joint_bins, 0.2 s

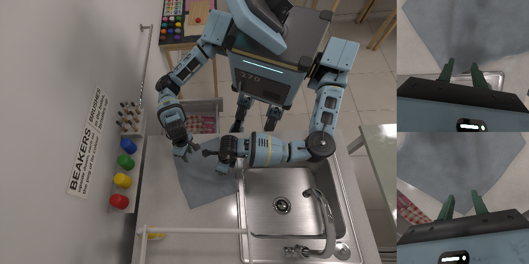R joints 74 31 -53 92 65 -98 -50, 533 -168 993, 12 16 -98, 98 14 15, 40. L joints 97 13 -87 83 77 -83 -12, 519 4 996, 15 -8 -99, -98 -15 -14, 40. Torso joints 493. Base. Camera 782 149 1975, -34 -30 -89, -48 87 -11

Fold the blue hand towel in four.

134 119 122 108 131 129 98 93 124 127 129 131 126 127 155 92 128 128 128 128
